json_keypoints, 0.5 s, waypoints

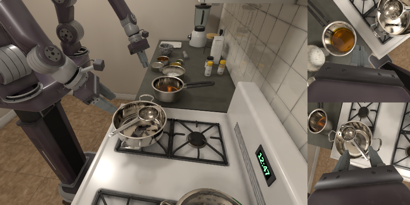R 396 -193 249, 51 31 -81, 38 -92 -11, 56. L 444 172 221, 40 -27 -88, -73 -67 -12, 3. Camera 611 -603 590, -13 78 -62, 99 15 -1
{"right": {"points": [335.7, -229.3, 345.8, 381.9, -157.7, 253.2, 411.0, -227.4, 245.0]}, "left": {"points": [395.8, 204.7, 325.9, 435.1, 164.1, 219.4, 452.0, 179.6, 222.3]}}

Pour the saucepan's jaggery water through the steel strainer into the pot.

{"right": {"points": [340.9, -243.3, 289.4, 377.4, -160.6, 201.7, 424.1, -220.5, 197.7]}, "left": {"points": [473.5, 214.1, 270.5, 537.9, 175.0, 176.1, 550.1, 198.5, 178.4]}}
